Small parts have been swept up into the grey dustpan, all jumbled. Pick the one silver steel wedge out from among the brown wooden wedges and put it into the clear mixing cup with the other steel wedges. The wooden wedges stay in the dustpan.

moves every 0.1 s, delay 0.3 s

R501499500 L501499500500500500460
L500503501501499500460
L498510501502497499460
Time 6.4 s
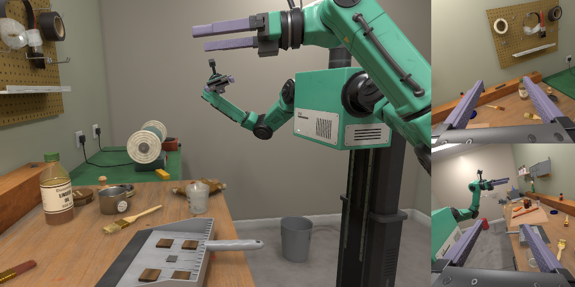C512 R505500484504507400406534499080e555546544 L493480383402507518518514597080e591529343

L495518502503494497485
L493525503504491495500
L492530504505489494500
L492534503506487493500
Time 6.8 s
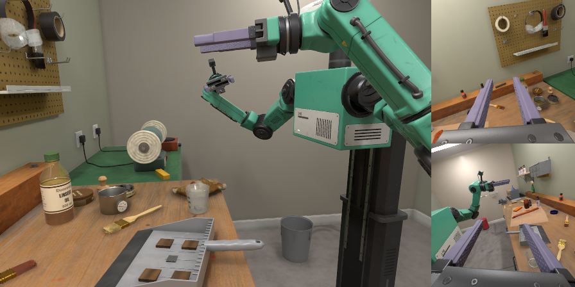C512 R505500484504507400406534499080e555545544 L492483383401508514515511598035e591529343

L493534502507486492500
L494532502507485492500
L495530501507485493500
L495529501507486493500
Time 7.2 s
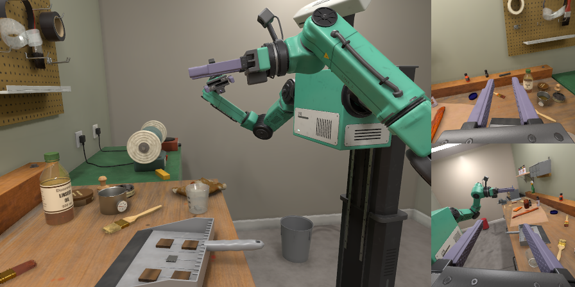C512 R505500484504507400406534499080e555545544 L488498385402517498498503600035e588529343

L495529501507486492500
L496528501507485492500e474503512
L497527500507485492500e477497510
L497527500508486493500e479496511
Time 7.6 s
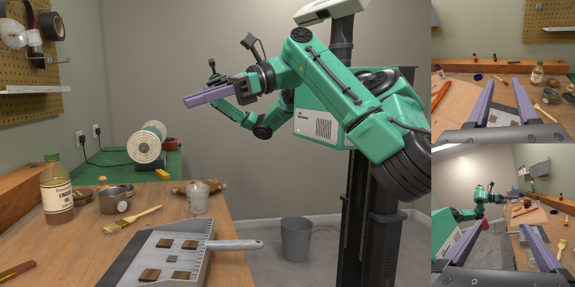C512 R505500484504507400406534499080e555545544 L484511385407529479476493597035e577533348

L497527500508486493500e479496512
L497526499507486492500e480496512
L497526499507486492500e481495512
L497527499507485493500e483495511
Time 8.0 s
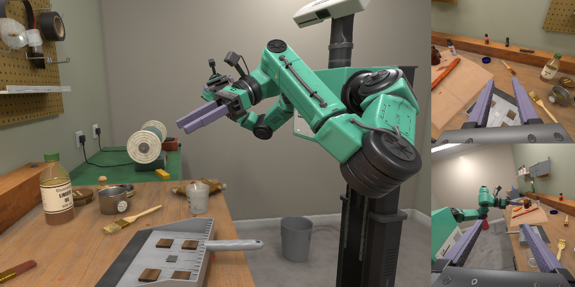C512 R505500484504507400406534499080e555545544 L482524386418543463454487588035e567533353

L497527498507485493500e484496512
L498526498507486492500e485496512
L498527498508486492500e487496511
L497528498508486493500e488497511
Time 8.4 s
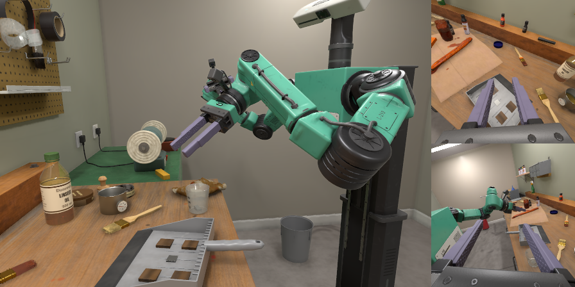C512 R505500484504507400406534499080e555545544 L480536385433556451434485573035e559531358

L498528498507486493500e488495511
L498529497507486493500e489494510
L498530496507486493500e490494510
L498531496508486493500e491495510
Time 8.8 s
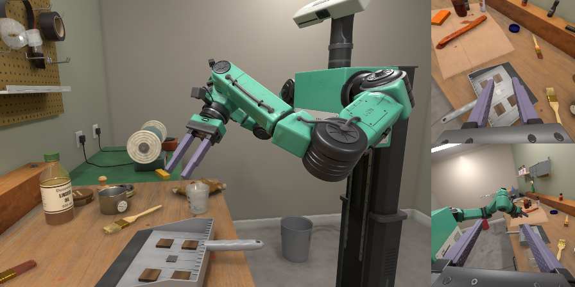C512 R505500484504507400406534499080e555546544 L478549385452569445417487555035e553530364

L499533495508486493500e491494510
L499535494507487493500e491495511
L498534493507488494500e491495511
L499533493506489495500e492495511
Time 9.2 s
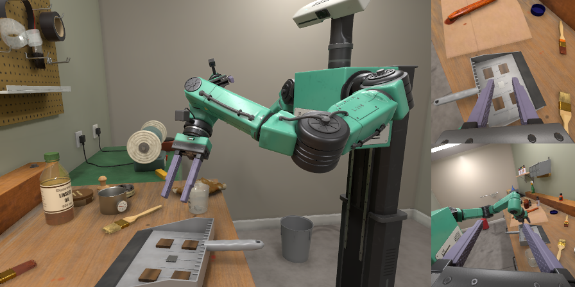C512 R505500484504507400406534499080e555545544 L477563383474579445406492534035e548527368

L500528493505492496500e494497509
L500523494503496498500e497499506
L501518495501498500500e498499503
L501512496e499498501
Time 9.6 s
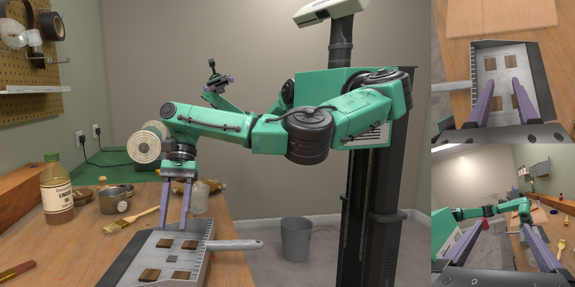C512 R505500484504507400406534499080e555546544 L476578380491586449401499516035e544525373

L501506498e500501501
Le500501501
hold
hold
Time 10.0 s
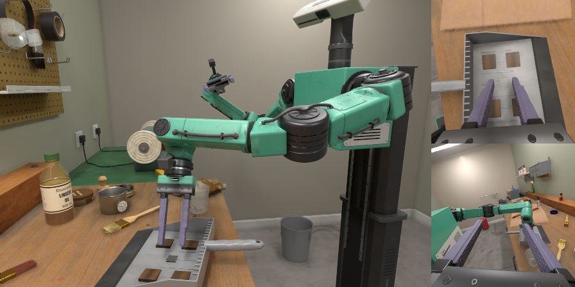C512 R505500484504507400406534499080e555546544 L475585379494586450401500512035e543524375

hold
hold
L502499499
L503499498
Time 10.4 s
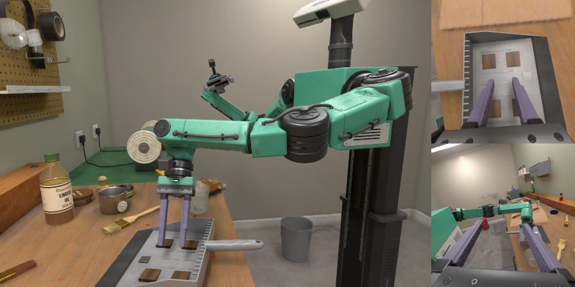C512 R505500484504507400406534499080e555546544 L475586379494586450401500513035e543524375

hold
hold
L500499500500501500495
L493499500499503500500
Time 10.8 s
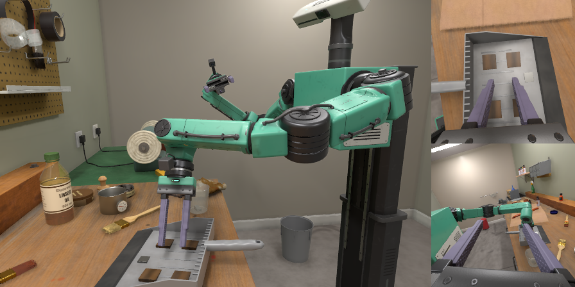C512 R505500484504507400406534499080e555546544 L476586378494586450401500513035e543524374

L485500499498506501500
L480502498496510501500
L477503498495513501500
L478505498496513502500
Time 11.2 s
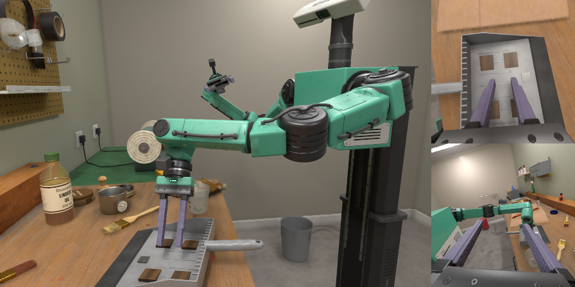C512 R505500484504507400406534499080e555546544 L473586378492586449401500516030e543524376

L482507497497510502500
L487508497498506501500
L492507497
L496505498
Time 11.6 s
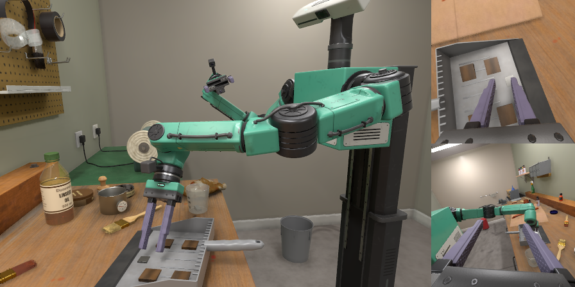C512 R505500484504507400406534499080e555546544 L463588378482582446406500533030e540523381

L499504498
L501502498
L502501499
hold
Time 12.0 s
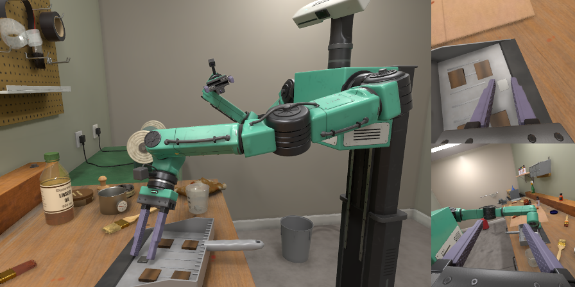C512 R505500484504507400406534499080e555546544 L459591377480582446407501536030e539524386

L502501499500500500500
L502501499500500500470
hold
hold
hold
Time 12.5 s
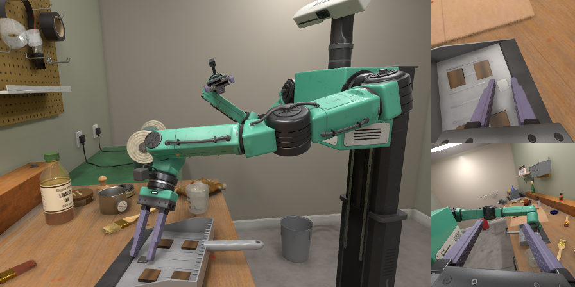C512 R505500484504507400406534499080e555546544 L459591377479581446407500536030e539524386

hold
hold
hold
L503501499e499497500
